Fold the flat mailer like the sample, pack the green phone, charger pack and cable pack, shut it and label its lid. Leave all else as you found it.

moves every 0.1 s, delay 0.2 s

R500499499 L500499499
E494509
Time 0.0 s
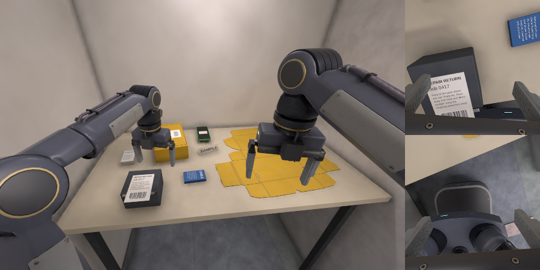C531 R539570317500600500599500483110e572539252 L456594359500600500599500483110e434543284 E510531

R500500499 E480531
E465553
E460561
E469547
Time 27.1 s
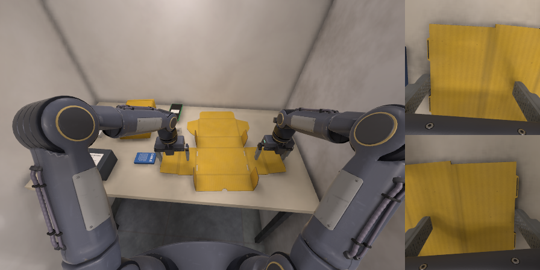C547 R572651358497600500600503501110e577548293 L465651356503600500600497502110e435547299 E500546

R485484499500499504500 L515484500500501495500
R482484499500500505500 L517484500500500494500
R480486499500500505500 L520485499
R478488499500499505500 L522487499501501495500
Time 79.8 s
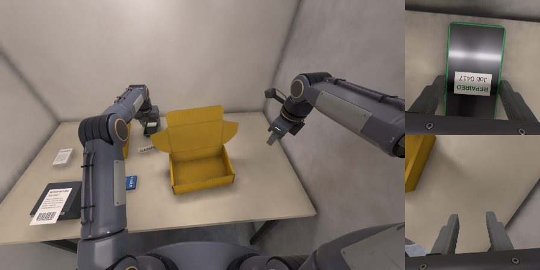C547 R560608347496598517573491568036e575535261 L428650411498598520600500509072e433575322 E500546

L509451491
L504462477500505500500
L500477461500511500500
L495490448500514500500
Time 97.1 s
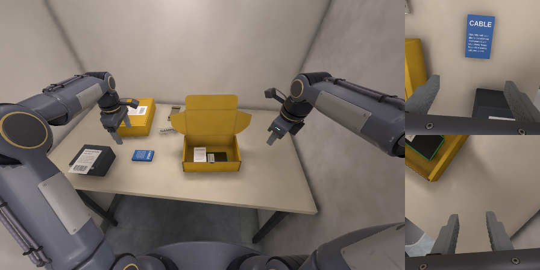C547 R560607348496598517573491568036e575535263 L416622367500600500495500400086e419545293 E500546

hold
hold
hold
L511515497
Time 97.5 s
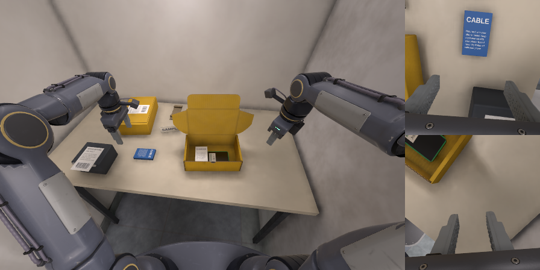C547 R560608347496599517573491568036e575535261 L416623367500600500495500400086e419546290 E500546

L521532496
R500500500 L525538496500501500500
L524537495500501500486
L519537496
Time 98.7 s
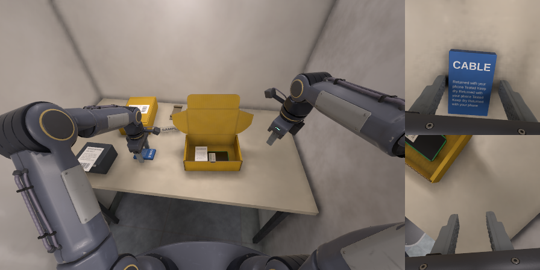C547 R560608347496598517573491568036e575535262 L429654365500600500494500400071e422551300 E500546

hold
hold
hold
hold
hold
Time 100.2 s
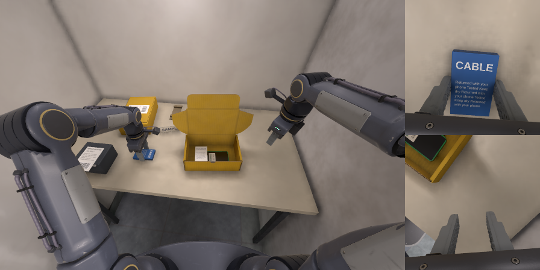C547 R560608347496598517573491568036e575535262 L429654365500600500494500400055e422552300 E500546

L507455499500500500500
L512448498
L522452493
L532465488
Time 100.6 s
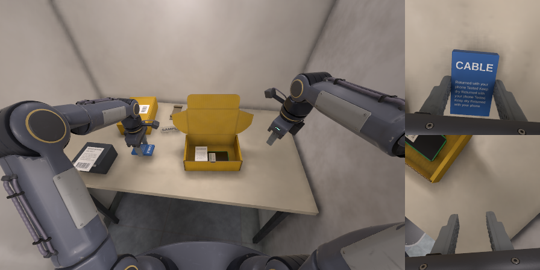C547 R560608347496598517573491568036e575535262 L430642365500600501494500400055e422547295 E500546

L542480488500499500500
L550493490500498500500
L554500492
L555500493500499500500
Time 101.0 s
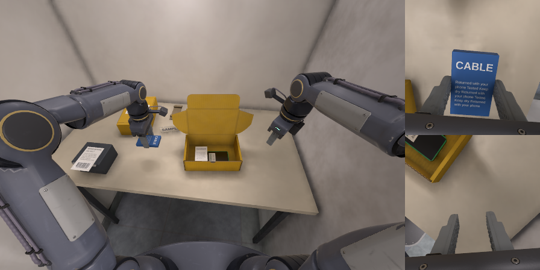C547 R560608348496598517573491568036e575535262 L444626361500600501494501400055e426542289 E500546

L557500493500498499500
L558499494500498499500
L558499494
L558499494500499500500
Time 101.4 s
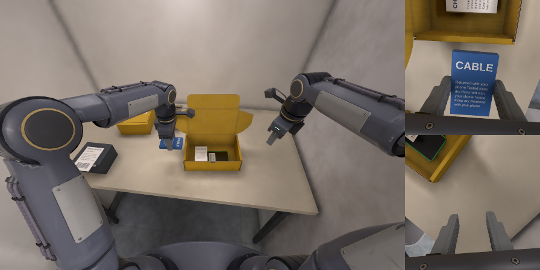C547 R560608348496598517573491568036e575535262 L468626359500600500497500400055e435542292 E500546

L559500493500498500500
L556501494
L552504498500499499500
L547510502500499499500
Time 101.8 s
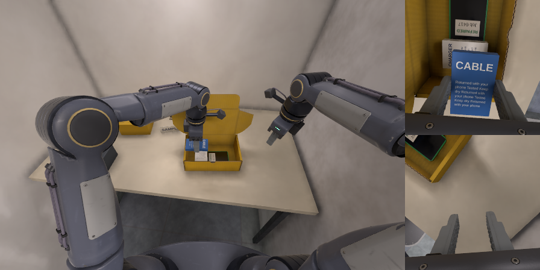C547 R560608347496598517573491568036e575535262 L494626356499600500499500400055e448544297 E500546

L534521506
L521531509
L509537508
L502539506e511514511
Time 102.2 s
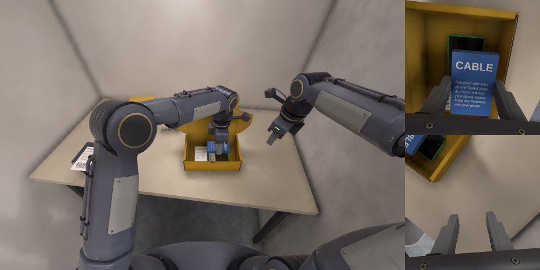C547 R560608347496598517573491568036e575535262 L514632357500600500501500400055e462551303 E500546

L499531503
L499523500
L498512499
L498503500
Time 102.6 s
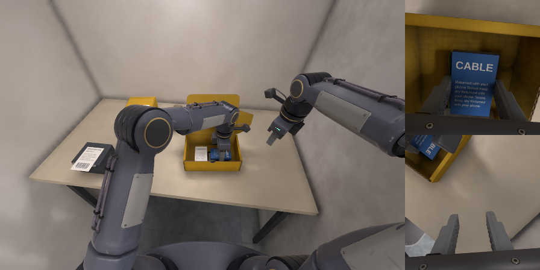C547 R560608347496598517573491568036e575535261 L517648360500600500501500400055e467557308 E500546

hold
hold
L499500499500500500511
hold
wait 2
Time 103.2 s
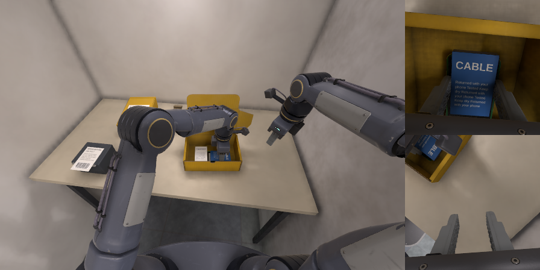C547 R560608348496598517573491568036e575535262 L517651360500600500501500400055e468559309 E500546

hold
hold
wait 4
R493494503500502501464 L499485499
R481485511501506503500 L499459500
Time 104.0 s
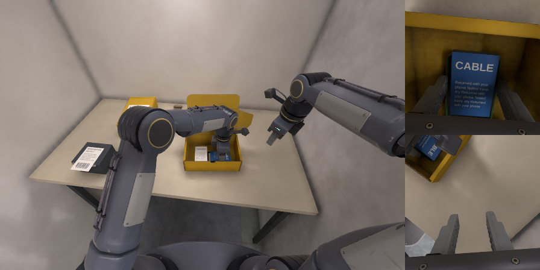C547 R560608347496598517573491568036e575535262 L517651360500600500501500400066e468559309 E500546

R473479517501509505500 L496443498501500499470
R471476519501510505500 L491441495500500498500
R471477519502510505500 L482446492500500497500
R470477519502510506500 L471449488500500494500
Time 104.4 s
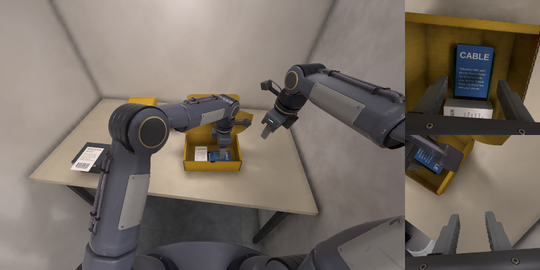C547 R553603352493598518578494562026e574535265 L516637360500600500501500400066e465554305 E500546

R471477518501509505500 L465454486500500492500
R472477519501509505500 L463456487500500492500
R472478519502510505500 L462461493499500493500
R473479518502510505500 L462470502499500493500
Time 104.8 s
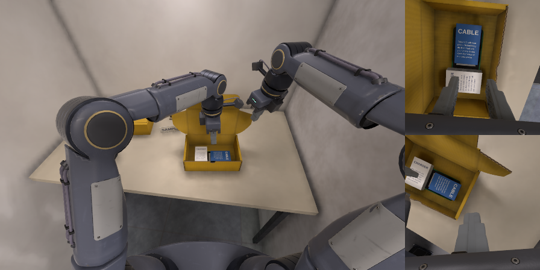C547 R541593361488597521587500550000e570536273 L505614356509600501501501400036e451543296 E500546

R473479518502509506500 L459477512500500492500
R472481517502509506500 L457485522500500492500
R470483516502510505500 L457492531500500492500
R469486517502510505500 L456497536500500493500
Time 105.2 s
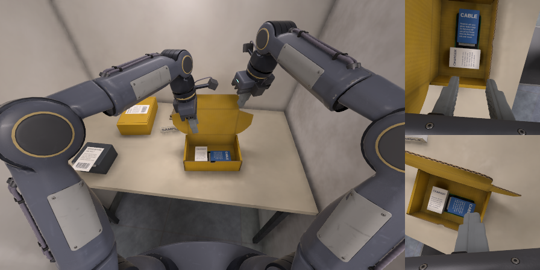C547 R529583369484595525593506536000e564537281 L488600357521598500501500400036e437540288 E500546

R466489516502509505500 L455499539500500493500
R463493515503509505500 L455499539500500492500
R469496511503508504500 L465499530500500494500
R486498504 L485500512
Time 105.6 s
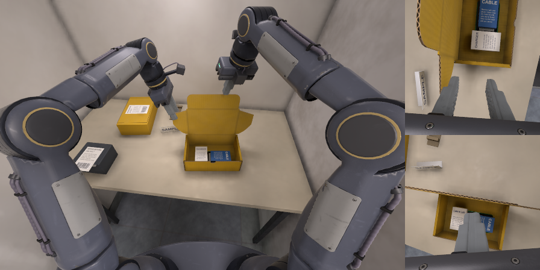C547 R515577377481593530597513523000e556539289 L469598372532595500501500400036e430546296 E500546

L498499501501500500500
hold
R501499499
hold
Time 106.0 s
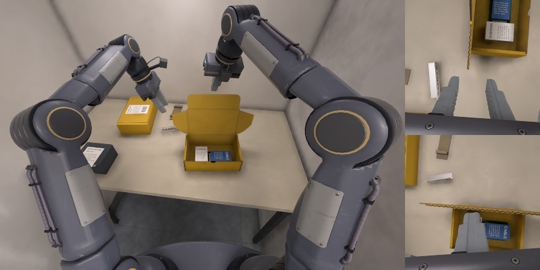C547 R507576380480592534598516516000e552540291 L460598380537593500500500400036e428551302 E500546

hold
hold
hold
R501499499
hold
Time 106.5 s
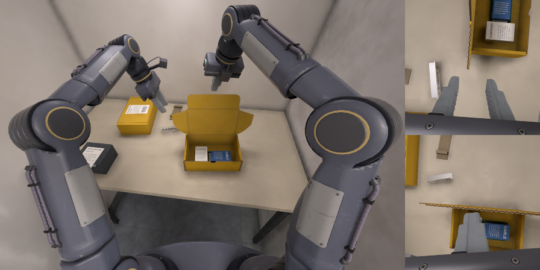C547 R507576380480592534597516516000e552540291 L460598380537593500501500400036e428551302 E500546

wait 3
L501499499e495505503
Le490507504
Le490507504
Le491507504
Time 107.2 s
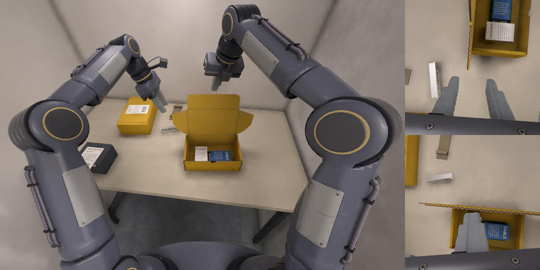C547 R507576380480592534597516516000e552540291 L460598380537593500501500400036e427551302 E500546

hold
hold
hold
R500503499 L509520500500500499500
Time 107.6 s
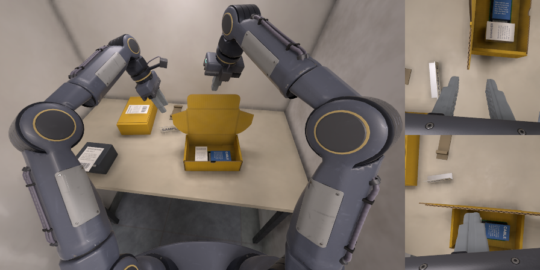C547 R507576380480592534597516516000e552540291 L460598380537593500501500400036e423554303 E500546

R500508499 L517539500500499499489
R501510500 L517539500
R501509500 L513527499500500500464
R501509499 L507516499
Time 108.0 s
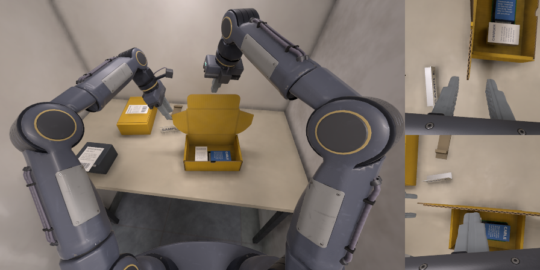C547 R507578380480592534597516516000e552540291 L464609380538593500501500400035e423554303 E500546

R500509499
R500506499499500499500
hold
R500499499500500500500
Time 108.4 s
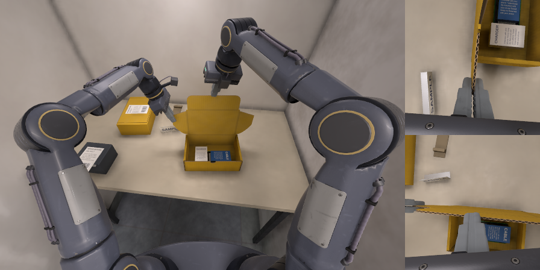C547 R507583380480592533597515516000e553540291 L467614381538593501501500400003e423555305 E500546

hold
R501502497
R501505495501500500500
R500506493
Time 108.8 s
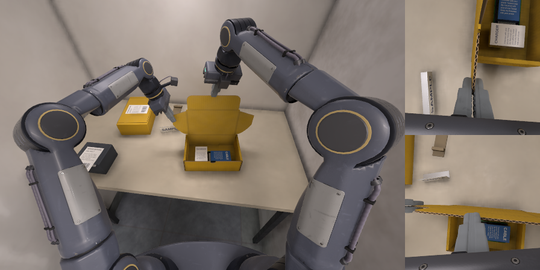C547 R507583380480592533598515516000e553540291 L467614380538593501501500400002e423555305 E500546

R500507492501500500500
R500508490501500500500
R501510488501501500500
R501511485501501500500
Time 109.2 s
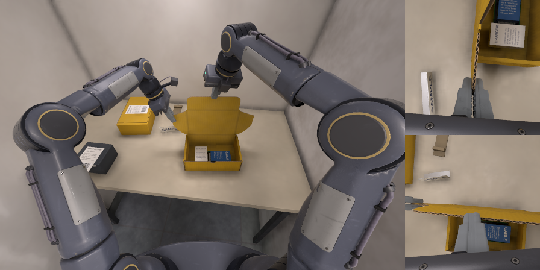C547 R507584378480591536597515517000e555539288 L467614381538593501501501400002e422555305 E500546

R501513483501501499500
R501516481502501499500
R501520482502501500500
R501524484503502500500
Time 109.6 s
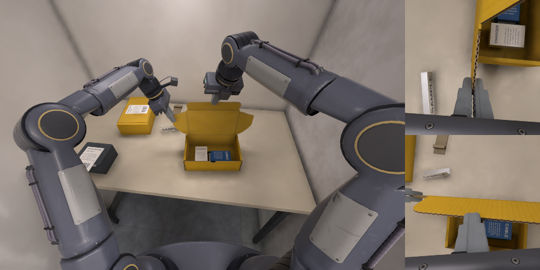C547 R507586372480590540598515516000e558536282 L467614381538593501501501400002e422555305 E500546

R501528486504502499500
R500530490504501499500
R500531495505501500500
R500531501507502501500
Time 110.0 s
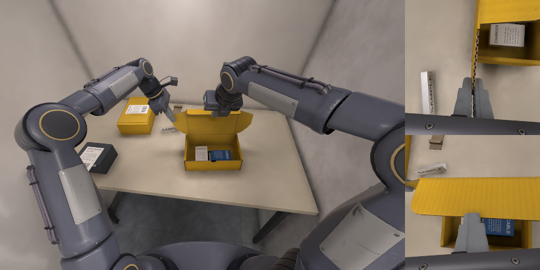C547 R507596365481587546598513515000e561534274 L467614381538593501502500400002e423556305 E500546

R500529507508502500500
R500526514506502500500
R500521517
R500512511
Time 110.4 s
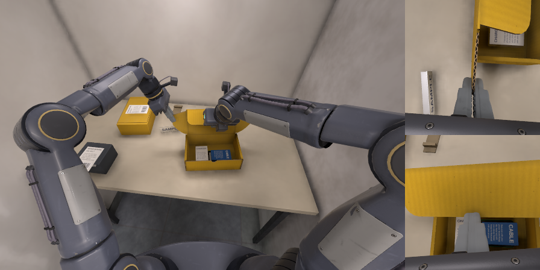C547 R507609367482582555598512514000e561534274 L466614381538593501502500400002e423555305 E500546

hold
hold
hold
R501480486499500500500
R502461473497498500540
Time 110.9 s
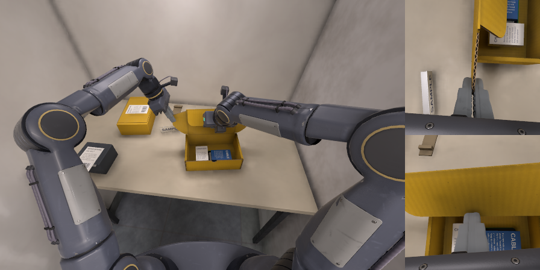C547 R507613371482581556598512513000e558535278 L466614381538593501502500400002e423555305 E500546

R508462476498490498540
R515476486498481495540
R520485494498475493540
R522487496499472493540
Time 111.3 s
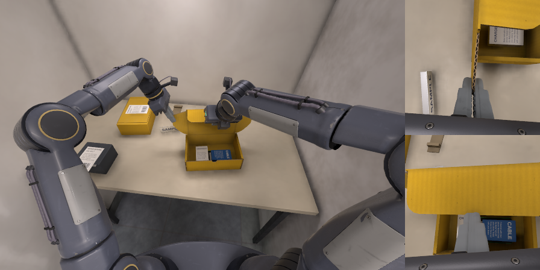C547 R509602364480583553597511519000e564533270 L467614381538593501501500400002e423555305 E500546

R522489497499472493534
R522489497499472493500
R523489497499472493500
R524490496500472492500
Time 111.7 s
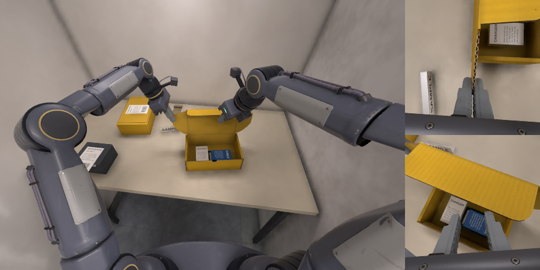C547 R518596362470586541583503556038e570534268 L467614381538593500501500400002e423555305 E500546

R524491497500472492500
R523491499499472493500
R526495505499474494500
R529500513498477496500
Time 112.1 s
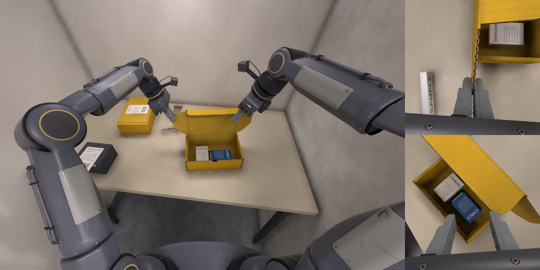C547 R528591361465590526552495585044e573536271 L467614380538593500501500400002e423555305 E500546

R532508524497480498500
R533514533497484500500
R535517537497485500500
R533516535498486500500
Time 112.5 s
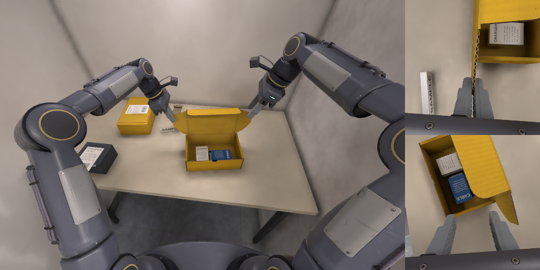C547 R541591367464593510518496598044e574541283 L467614381538593500501500400002e423555305 E500546

R521510523499491500500
R507502507500497500500
hold
hold
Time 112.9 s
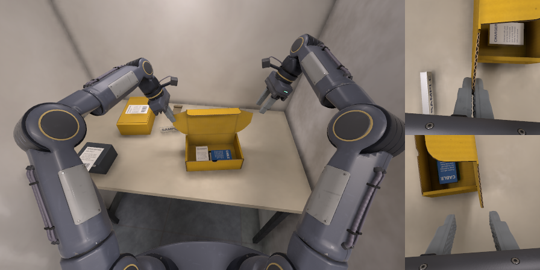C547 R553598381463593499499501600044e574554303 L466614380538593500501500400002e422555304 E500546

hold
hold
R499499499
hold
R499500499
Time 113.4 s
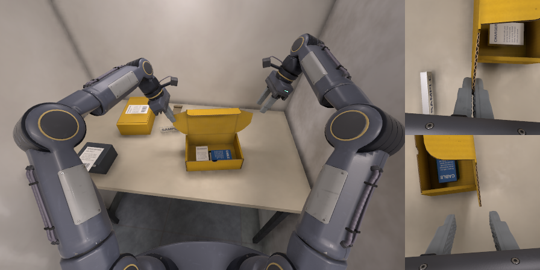C547 R554598381463593499499500600044e574554304 L467614380538593500501500400002e422555305 E500546

hold
hold
hold
R492518504500498500492
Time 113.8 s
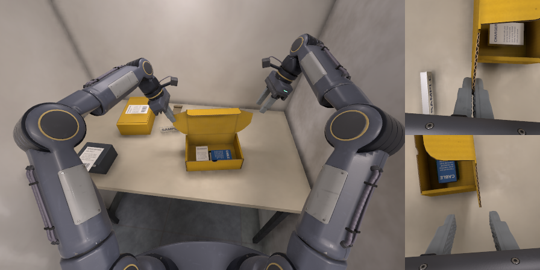C547 R553598381463593499499500600044e574554304 L467614380538593500501500400002e422555305 E500546

R485537508500496500480
R485538507500497500500
R489527502501498500461
R493514499
